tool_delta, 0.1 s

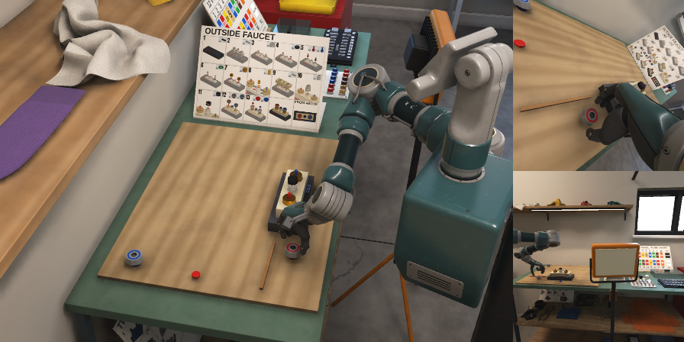R 92 1082 1143, 0 100 1, -54 -1 84, 53, tips 15 13 125, 23 81 125, 7 81 125, -10 40 66, -22 39 59. Base. Camera 1152, 0 60 80, 100 0 0

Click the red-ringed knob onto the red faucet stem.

R499506518500500500501t500500500i500500500m500500500r500500500l501500499 B500500500
